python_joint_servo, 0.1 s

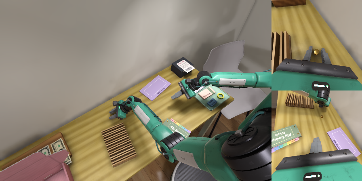R joints 15 27 -48 98 -129 41 -51, 512 -16 113, 33 70 -64, 94 -18 29, 0. L joints 25 0 -6 50 -49 -58 -97, 701 341 18, 44 62 -65, 82 -57 1, 32. Torso joints 845. Base. Camera 134 478 983, 52 -31 -80, -59 -81 -6
right.servo_j([0.263, 0.478, -0.845, 1.711, -2.252, 0.710, -0.888])
right.gripper.move(0.000)
left.servo_j([0.432, -0.008, -0.112, 0.878, -0.859, -1.004, -1.693])
left.gripper.move(0.032)
torso.move(0.845)
base.move(0.000, 0.000, 0.000)

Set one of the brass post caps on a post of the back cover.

left.servo_j([0.435, -0.007, -0.114, 0.867, -0.861, -0.999, -1.686])
